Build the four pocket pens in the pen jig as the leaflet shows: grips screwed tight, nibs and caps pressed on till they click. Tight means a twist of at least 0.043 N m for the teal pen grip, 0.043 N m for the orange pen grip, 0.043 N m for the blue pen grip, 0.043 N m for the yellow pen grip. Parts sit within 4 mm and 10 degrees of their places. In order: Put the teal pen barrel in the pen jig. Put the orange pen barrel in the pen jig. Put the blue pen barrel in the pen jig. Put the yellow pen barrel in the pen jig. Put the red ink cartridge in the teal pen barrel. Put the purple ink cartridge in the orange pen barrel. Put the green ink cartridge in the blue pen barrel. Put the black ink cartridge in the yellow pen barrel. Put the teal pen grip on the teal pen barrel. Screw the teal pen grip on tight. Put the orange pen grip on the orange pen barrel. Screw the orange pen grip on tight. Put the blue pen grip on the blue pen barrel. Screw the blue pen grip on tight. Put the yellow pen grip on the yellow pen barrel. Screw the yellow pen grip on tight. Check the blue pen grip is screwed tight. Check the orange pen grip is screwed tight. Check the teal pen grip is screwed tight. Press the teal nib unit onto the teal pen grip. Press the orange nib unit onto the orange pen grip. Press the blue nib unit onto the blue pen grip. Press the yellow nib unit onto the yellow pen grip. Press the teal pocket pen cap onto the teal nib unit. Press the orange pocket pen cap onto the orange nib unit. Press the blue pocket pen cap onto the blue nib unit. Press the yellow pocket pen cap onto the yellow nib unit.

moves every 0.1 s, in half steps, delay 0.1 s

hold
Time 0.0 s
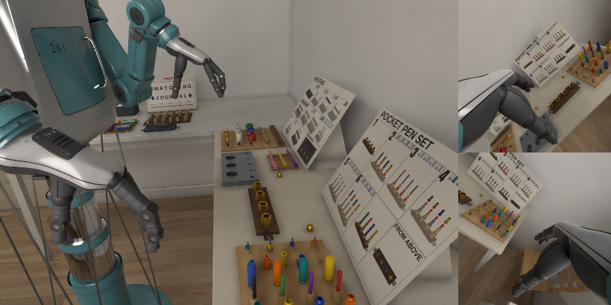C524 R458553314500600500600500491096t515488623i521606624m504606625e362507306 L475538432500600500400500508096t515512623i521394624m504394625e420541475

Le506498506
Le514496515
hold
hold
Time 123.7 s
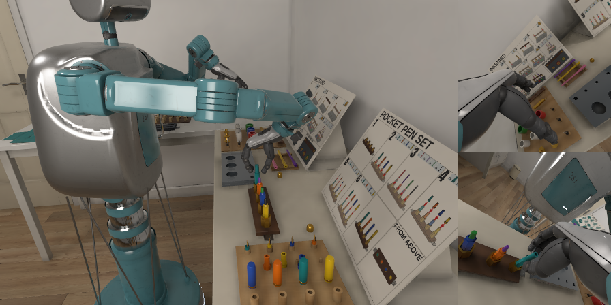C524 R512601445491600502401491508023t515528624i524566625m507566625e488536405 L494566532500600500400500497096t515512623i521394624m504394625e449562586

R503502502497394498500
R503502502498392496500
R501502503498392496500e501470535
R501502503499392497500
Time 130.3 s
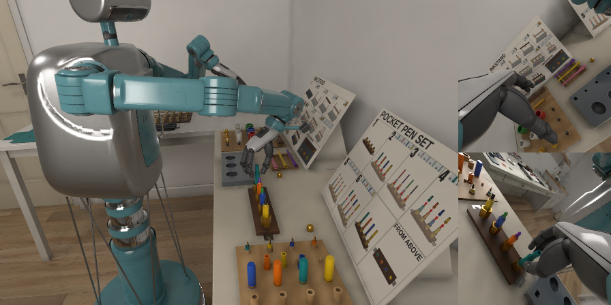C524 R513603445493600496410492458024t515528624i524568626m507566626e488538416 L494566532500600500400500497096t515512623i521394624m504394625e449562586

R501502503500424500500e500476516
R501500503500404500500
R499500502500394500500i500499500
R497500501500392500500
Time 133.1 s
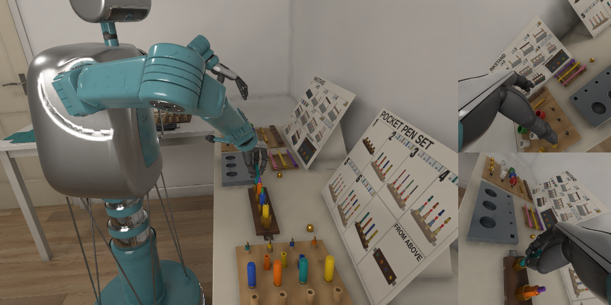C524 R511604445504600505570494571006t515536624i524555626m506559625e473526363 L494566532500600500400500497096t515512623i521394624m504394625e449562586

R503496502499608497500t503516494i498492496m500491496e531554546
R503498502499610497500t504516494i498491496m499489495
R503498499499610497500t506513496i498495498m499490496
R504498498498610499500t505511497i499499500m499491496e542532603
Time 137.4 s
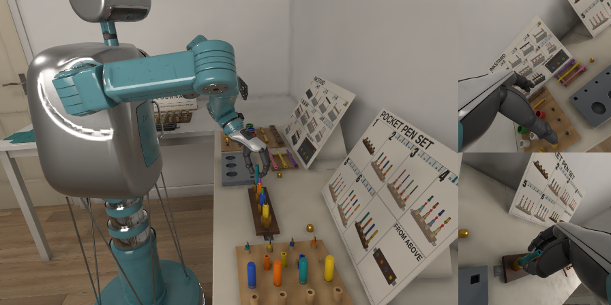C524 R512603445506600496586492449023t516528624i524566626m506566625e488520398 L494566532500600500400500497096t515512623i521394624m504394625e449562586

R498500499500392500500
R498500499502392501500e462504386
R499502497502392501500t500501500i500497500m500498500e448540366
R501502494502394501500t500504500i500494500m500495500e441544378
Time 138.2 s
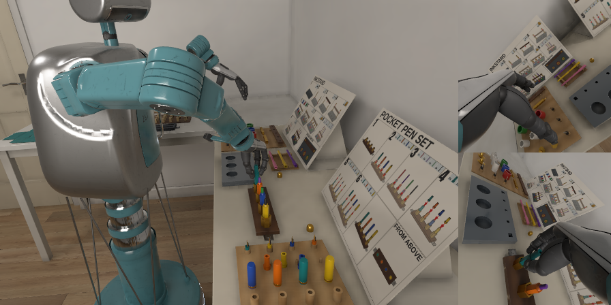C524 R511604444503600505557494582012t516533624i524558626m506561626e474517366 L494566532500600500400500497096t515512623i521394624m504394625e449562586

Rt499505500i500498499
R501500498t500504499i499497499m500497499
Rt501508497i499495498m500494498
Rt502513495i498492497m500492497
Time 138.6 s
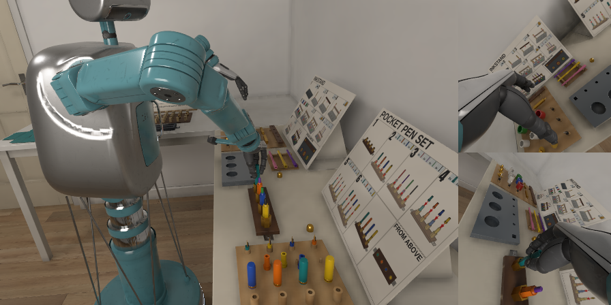C524 R512603444504600507552492585008t515535625i524556626m506560625e474515367 L494566532500600500400500497096t515512623i521394624m504394625e448562586

Rt501511496i499494498m500494498
R499502502500520500500t501511496m500494497
R499502502497548501500i499495498m499493497e484576463
R501500498497578501500t501512496i498494498
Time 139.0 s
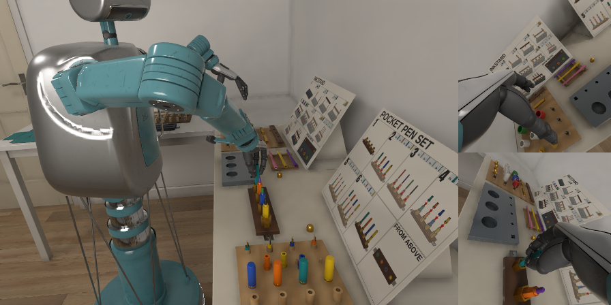C524 R511604445504600505565493575006t516536624i524554625m507560625e473523363 L494566532500600500400500497096t515512623i521394624m504394625e448562586

R502498501499598497500t501513496m499491497e513568514
R502498501500608496500t502515495i498493498m500490496
R502498501499610497500t503514495
R503498499498610499500t502510497i499498499m500491496
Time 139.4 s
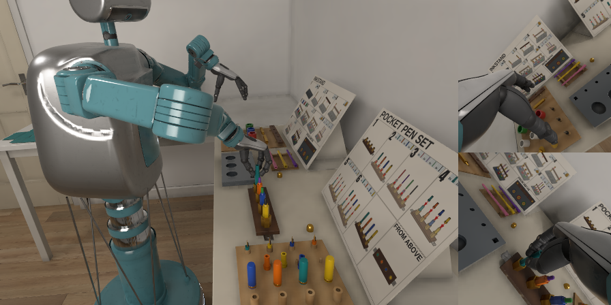C524 R512603445507600501599493509004t515537624i523551624m507561626e478536372 L494566532500600500400500497096t515512623i521394624m504394625e449562586

R504500498498610499500e543526606
R502500497498610499500i500503501m499489495e541494613
R502500497497610501500t502511496e534466614
R502500497497610501500t501512496i501502501m499487494e523456608
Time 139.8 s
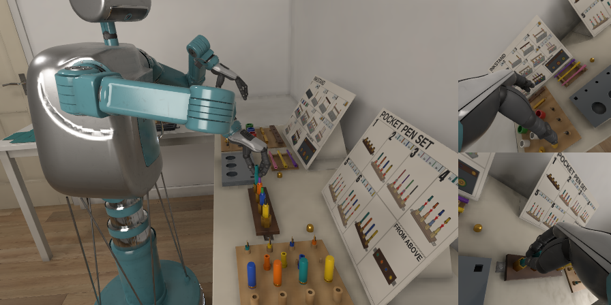C524 R512603446505600496575493434003t516538624i522549624m507562626e487536395 L494566532500600500400500497096t515512623i521394624m504394625e449562586

R500500496497610501500t501513495i500501500m499486493e513454598
R499500495497608501500t500514495i500499500e507466585
R500500496497608501500m499485493e500488564
R499500495499610502500i500502501e497502549
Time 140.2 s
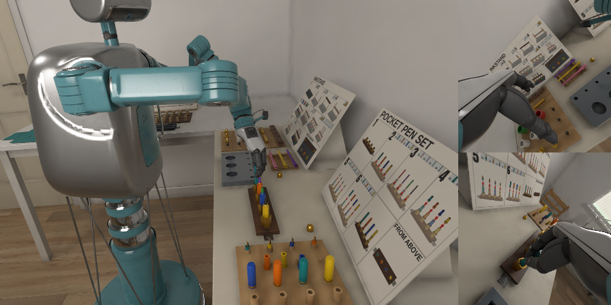C524 R513603445501600492503492400001t516539623i522548623m507562626e489530413 L494566532500600500400500497096t515512623i521394624m504394625e449562586

R498500496502610501500
R498500496500610500500
R497500498501608503500t501515494i501504502m498484492
R496500500502594501500
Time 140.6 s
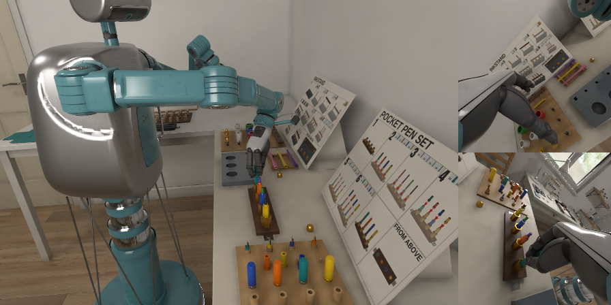C524 R513603445495600494429492430001t515538623i522548623m507562626e488535418 L494566532500600500400500497096t515512623i521394624m504394625e449562585

R496502500502576501500
R496502502502546501500
hold
hold
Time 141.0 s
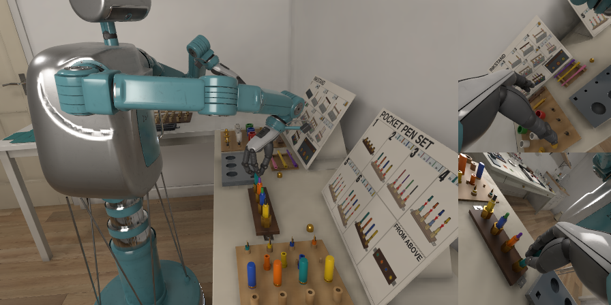C524 R513603444492600496409491460001t516539623i523548624m506562626e488538416 L494566532500600500400500497096t515512623i521394624m504394625e449562586

hold
Rt500509497i501502501m499490496
R497500505t500502499i500501500m500498499
Rt500499500m500501500
Rt500499500i500502500m500502500
R496500502t500499500i500504501m500502500
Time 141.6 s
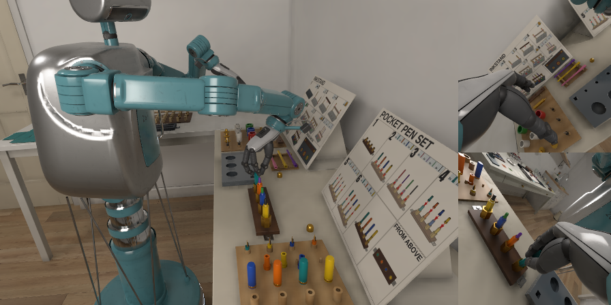C524 R513603444492600496409491460004t516537624i522548623m506563626e488538416 L494566532500600500400500497096t515512623i521394624m504394625e449562586

Rt500498500i500505501m500502500
Rt500492500i501513501m500506499
Rt500492500i502516501m500503499
Rt500495500i502521502m500500499
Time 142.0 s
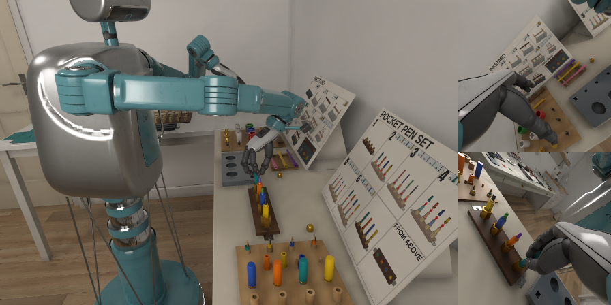C524 R513603444492600496409491460014t516532624i523555623m506567626e488537416 L494566532500600500400500497096t515512623i521394624m504394625e449562586

R502500501501500498500i500512502m500498500
Ri500503501
R501500498500486500500i500497500
R500500500500460500500t500499501i500496500
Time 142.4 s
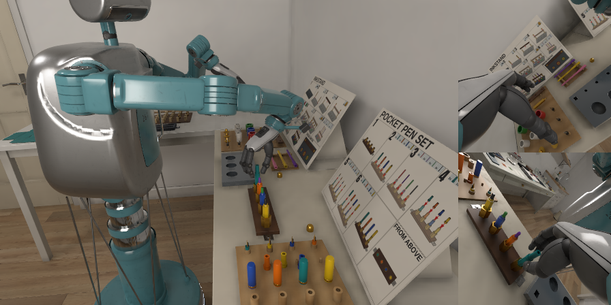C524 R513603445493600497409492459024t516528624i524569625m506566625e488537416 L494566532500600500400500497096t515512623i521394624m504394625e449562586

R501500503500432500500e501478519
R498502503500408500500
R496500502500396500500
R497500501500392500500
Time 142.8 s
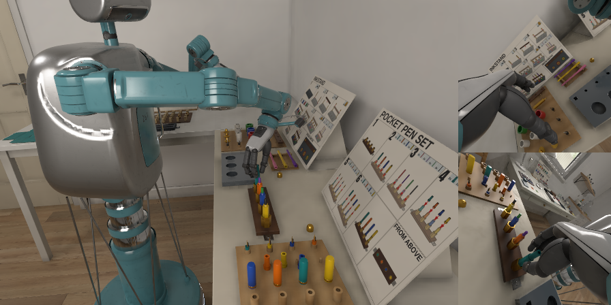C524 R512603445495600493446492417024t515527625i524566625m506566625e489531418 L494566532500600500400500497096t515512623i521394624m504394625e449562586

R498500499500392500500
R498500499500394500500
R497500501500394500500
R496500500502392501500
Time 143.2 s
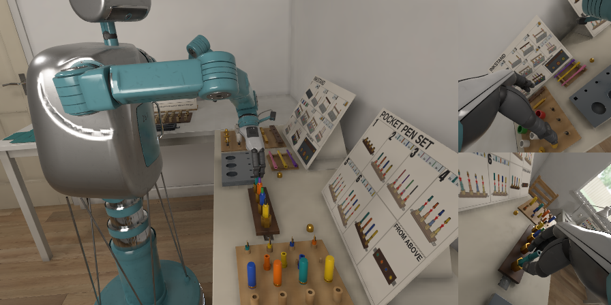C524 R512603445502600492523492403023t515527625i524566625m506566625e489523412 L494566532500600500400500497096t515512623i521394624m504394625e449562586

R496500500501392503500e497482429
R497500498500394500500e494500411
R498500499501394498500
R498500499502392501500
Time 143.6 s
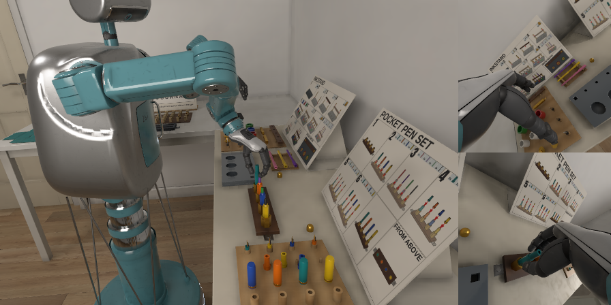C524 R512603445507600496587492451023t515527625i524566625m506566625e487519395 L494566532500600500400500497096t515512623i521394624m504394625e449562586

R498500499501392503500e466488390
R498500496502392501500e452524371
R501502494502394501500t500506500i500495500m500495500e442542372
R503502495502396501500e446528405
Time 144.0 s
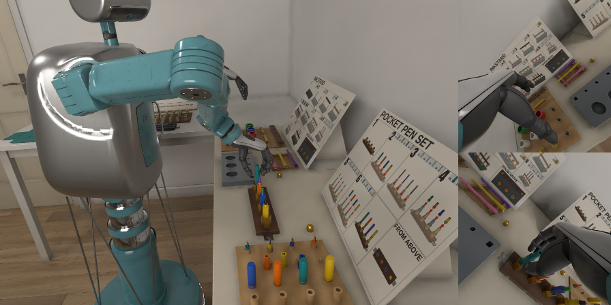C524 R511603445506600501595493529023t515528625i524565625m506566625e478521371 L494566532500600500400500497096t515512623i521394624m504394625e449562586

R505500496503404499500t500506500i500495500m500495500e467490453
R504500498504418500500t500505500i500495500m500495500e489462491
R505498499503444502500t500505500i500495500m500499500e504456516
R505498499503474499500t500505500i500495500
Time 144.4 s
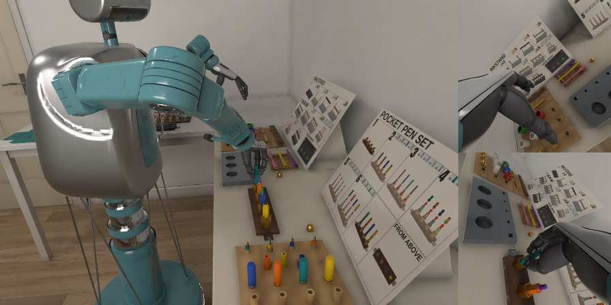C524 R511603444504600506557493582010t516534625i524559626m506560626e474516366 L494566532500600500400500497096t515512623i521394624m504394625e449562586

R503498499t500504499i500499500m500497499
Rt500508497i499497499m500494498
Rt500510496i499496498m500493497
hold
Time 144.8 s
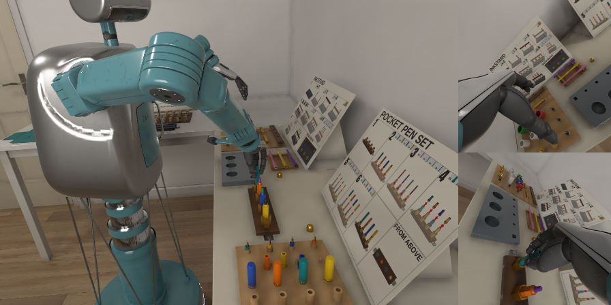C524 R512603444504600507551492585008t516536625i524558626m507560626e474515367 L494566532500600500400500497096t515512623i521394624m504394625e449562586

Ri499496498
R499500502499512502500t500513496i498495498m499493497
R498500503499538502500t500514495i498494498
R499500502498566499500m499492497e486582469
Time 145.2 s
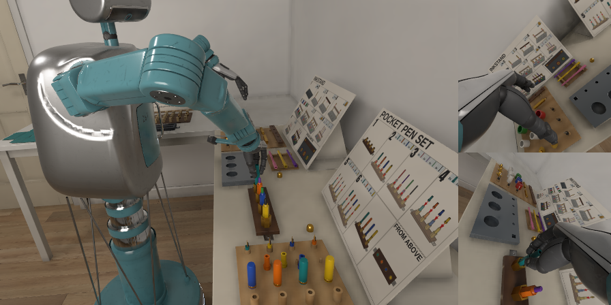C524 R512603445503600506557493582007t516536624i524557625m506560625e473521364 L494566532500600500400500497096t515512623i521394624m504394625e449562586

R501500498499590497500t501516494i499493497
R501498503499604497500t502517494i499492497m500490496e526558538
R503498502501610498500
R503498502499610497500m500489495
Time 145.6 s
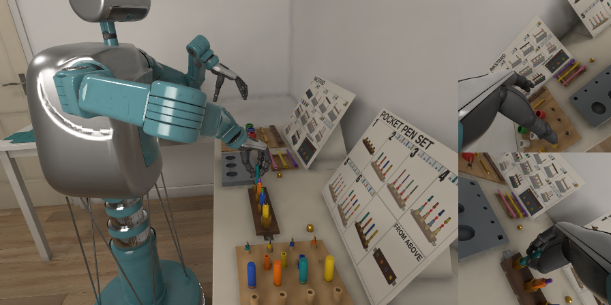C524 R511603445506600502596493527006t512537624i524556625m506560626e477535370 L494566532500600500400500497096t515512623i521394624m504394625e449562586

R504498500498610499500t506517494i498495498
R503500499498610499500e544510613
R501500498497610501500t508516495i499497499e539474617
R502500497496610500500t510517494i499497499m499488494e529456614
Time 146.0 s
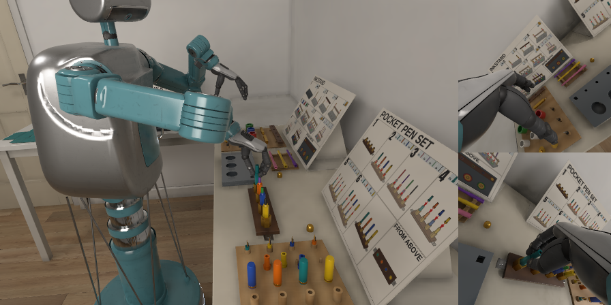C524 R512603446506600497586493449005t510537624i524554624m506561626e487537393 L494566532500600500400500497096t515512623i521394624m504394625e449562586

R502500497497610501500t508515495m499489495e517454602
R502500497497610501500t508516494e508456590
R501500494497610501500t505517494m500488495e501472574
R500500496498608499500i498496498m500487494e498494556
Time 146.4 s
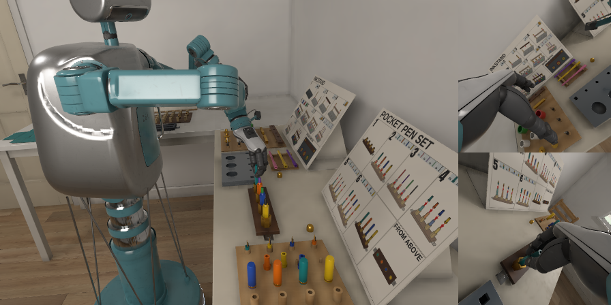C524 R513603446501600492521492402004t517538624i524554624m506560626e489529413 L494566532500600500400500497096t515512623i521394624m504394625e449562585

R498500496500608500500t500516494i499498499
R498500499502608501500t496513495m499487494
R496500502502608501500t495511495i500497499m499491496
R497502505502600501500
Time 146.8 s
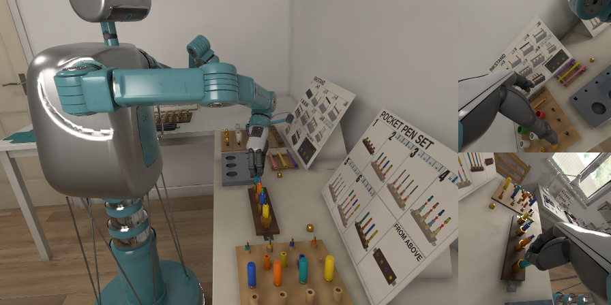C524 R513603444496600493443492418000t522546621i523554624m507557625e488534417 L494566532500600500400500497096t515512623i521394624m504394625e449562585

R498502503502584501500i499494498m499492496
R500502504503558499500
R499502506503528499500
R500502507
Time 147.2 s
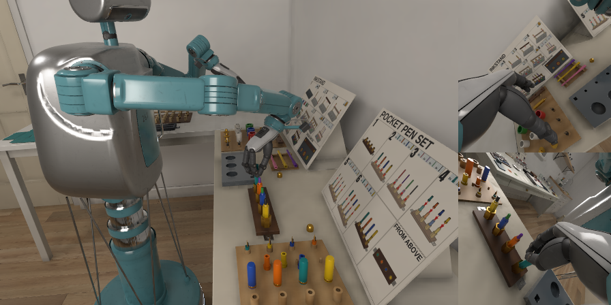C524 R513603444492600496409491459000t522545622i524555625m506558625e488538415 L494566532500600500400500497096t515512623i521394624m504394625e449562586

hold
hold
Rt495508497i498494498m500492497
R500500507t494499500i499500499m500498498
Rt494487502i500507500m500505499
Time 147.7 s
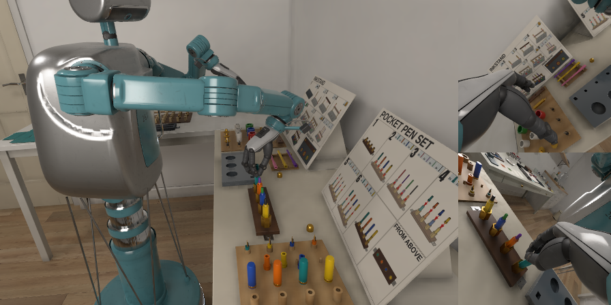C524 R512603444492600496409491460000t522545622i523556625m506558625e488538415 L494566532500600500400500497096t515512623i521394624m504394625e449562586

Rt493483503i501510501m500507500
Rt492482503m500507501
Rt493487501m500504501
Rt498496500
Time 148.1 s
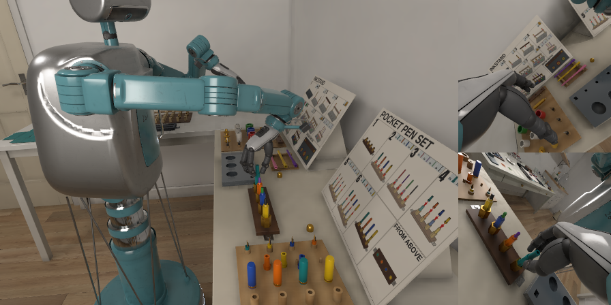C524 R512603445492600497409492460024t514527625i524565626m506566625e488538416 L494566532500600500400500497096t515512623i521394624m504394625e449562586

Rt501500500
Rt501502500
Rt501502500
R500500500500486500500
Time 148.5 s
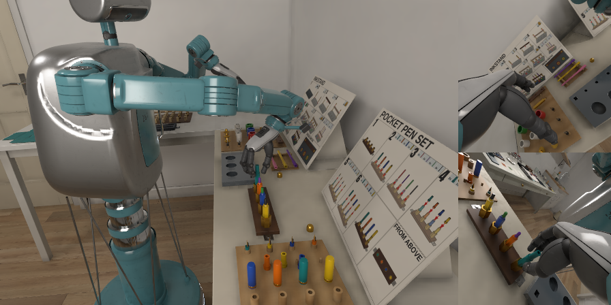C524 R513603445492600497409492460024t515527624i524566626m506566625e488538415 L494566532500600500400500497096t515512623i521394624m504394625e449562586

R500500500500460500500e501484514
R499500502500430500500
R498500503500408500500
R498500503500396500500
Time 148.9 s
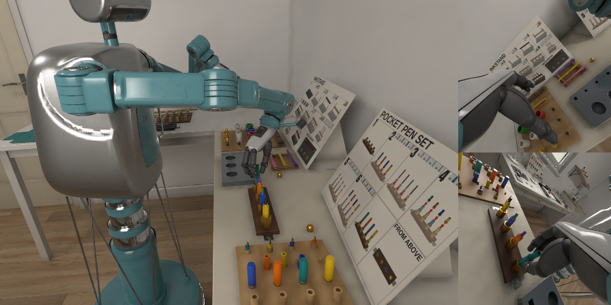C524 R512603445495600494437492422023t515528624i524566626m506566625e489533418 L494566532500600500400500497096t515512623i521394624m504394625e449562586

R497500501500392500500
R498500499500392500500
R497500501500394500500
R497500501500394500500
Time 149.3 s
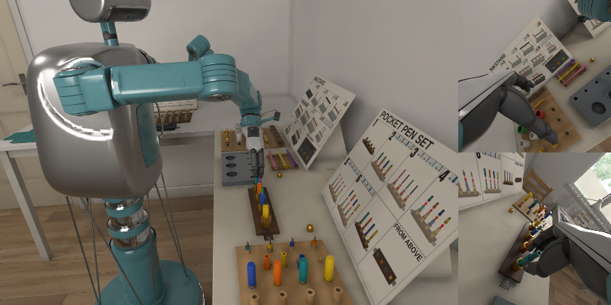C524 R512603445501600492514492401023t515528624i524566626m506566625e489525414 L494566532500600500400500497096t515512623i521394624m504394625e449562586

R496500500502392501500
R497500498502392501500e496472435
R497500498500394500500
R497500498500394500500
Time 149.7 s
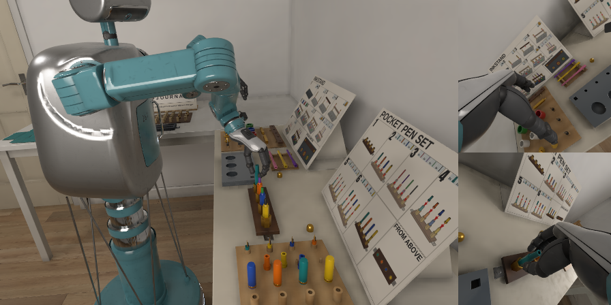C524 R512603445506600495581492442023t515528624i524566626m506566625e488518401 L494566532500600500400500497096t515512623i521394624m504394625e449562586

R498500499502392501500
R498500499502392501500e468502383
R498500496502392501500e454540360
R500500496502394501500t500505500i500494500m500495500e443550366
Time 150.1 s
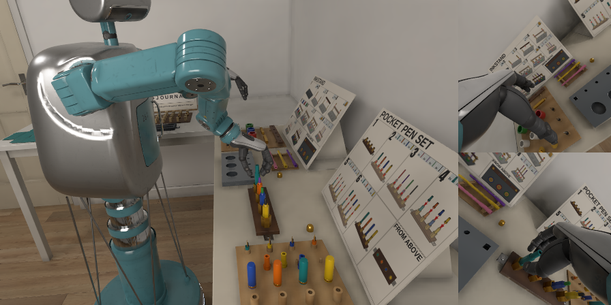C524 R511603445507600501598493520023t515528624i524566626m506566625e481518378 L494566532500600500400500497096t515512623i521394624m504394625e448562586

R503500495502396501500e448530406
R505502496502404501500t500505500i500493500m500495500e465492448
R505500499504420500500t500505500i500493500m500499500e489462491
R505498499504444500500t500505500i500493500e505456519
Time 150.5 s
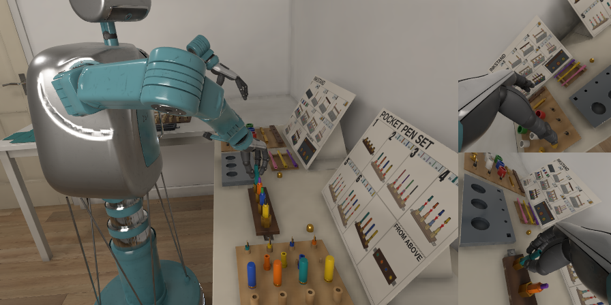C524 R511603445504600505561493579011t515534625i524558626m506561626e474517366 L494566532500600500400500497096t515512623i521394624m504394625e449562586

R505496499503474499500t500505500i499498499
Rt500503499i499497499m500497499
Rt501507497i499496498m500494498
Rt501511496i498493498m500492497
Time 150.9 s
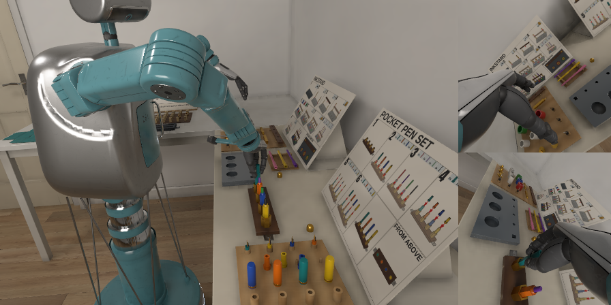C524 R512603444504600507552492585008t515536624i524555626m506561626e474514367 L494566532500600500400500497096t515512623i521394624m504394625e449562585

Rt501512496
R499502502500512500500
R499502502497536501500m500493497
R498502499497566501500e488578472
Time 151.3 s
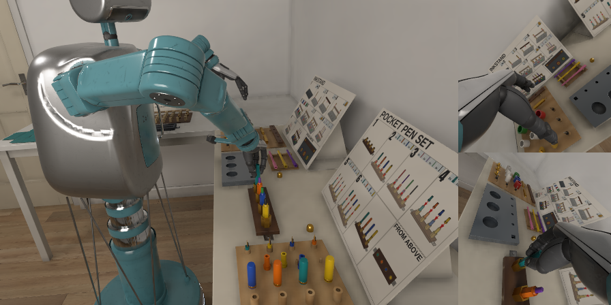C524 R511603445504600506562493578006t515536624i523553625m507561625e473520364 L494566532500600500400500497096t515512623i521394624m504394625e449562585

R500500500498590499500t501513496i499495498m499492497
R502498501499604497500t502514495i499494498m499490496
R504498500502610497500t503515495m499488495e541548565
R504498500499610497500t502515494m499487494
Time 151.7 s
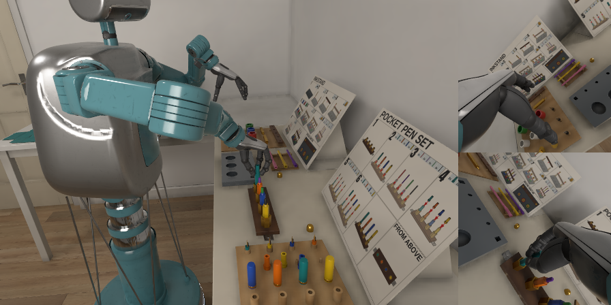C524 R511603445507600502598493517003t515538624i523550624m507562626e477534370 L494566532500600500400500497096t515512623i521394624m504394625e449562586

R504500498498610499500t501512495i500499499
R502500497497610501500t500510496i501502500m499488494e541510609
R502500497497610501500i501504501e538474619
R502500497496610500500t501512496m500487494e528458615
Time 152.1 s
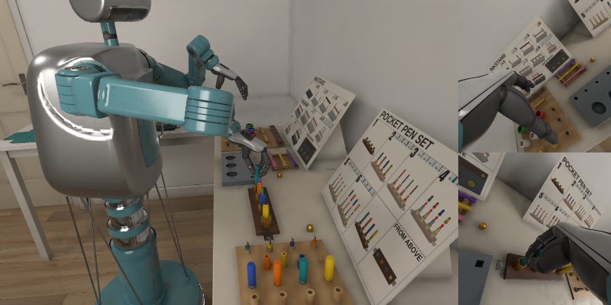C524 R512603446505600497580494440000t515539623i522546622m506563626e487536393 L494566532500600500400500497096t515512623i521394624m504394625e449562585

R501500494496610500500t501513495i501506503m500485493e516454604
R502498492497610501500t502514495m500483492e507462587
R502498492497610501500i502508504e501480570
R500500493498610499500i503510504m499485493e498502552
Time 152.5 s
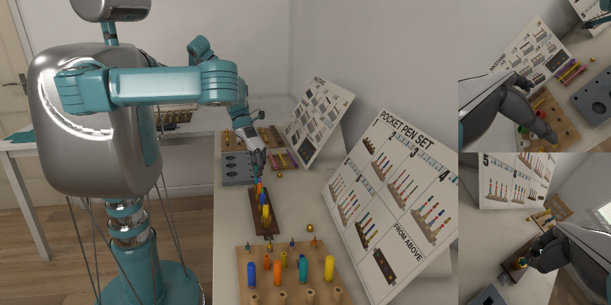C524 R513603446501600492511492401000t512540623i521543621m508564626e489529413 L494566532500600500400500497096t515512623i521394624m504394625e449562585

R498500492500610500500t504514495i503512505e499514538
R498500492500610500500
R497500494500610500500t506513495i503514505m498482491
R497502494502600501500
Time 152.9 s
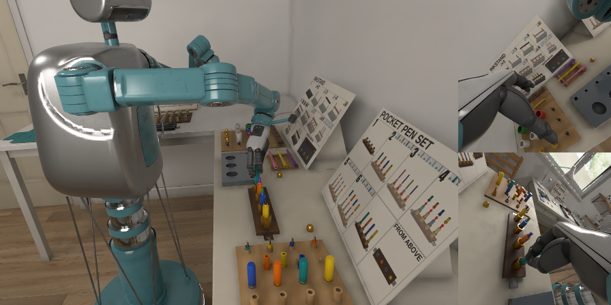C524 R513603445495600494435492424000t511541623i521542621m507564626e488534418 L495566532500600500400500497096t515512623i521394624m504394625e449562585

R495502493502584501500
R494502494499560502500t507513495m498484492
R495502497500528500500m498482492
R494502499500508500500
